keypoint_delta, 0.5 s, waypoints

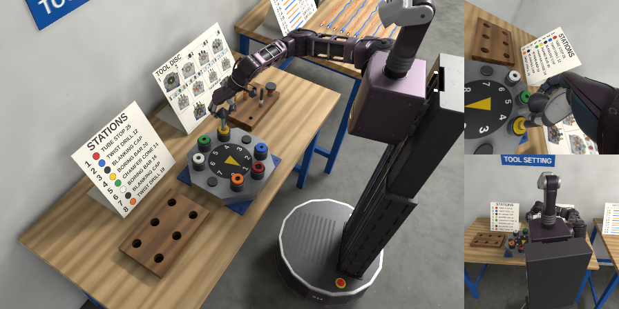R -27 978 945, 1 100 0, -97 1 -26, 37, tips 13 13 104, 20 63 105, 5 63 105, -8 36 47, -18 35 43. Base. Camera 1997, 1 79 61, 100 -1 0

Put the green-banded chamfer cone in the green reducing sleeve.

R429524486484500493512500507t502520496i499489498m500490497r500499501l501499501 B500500500
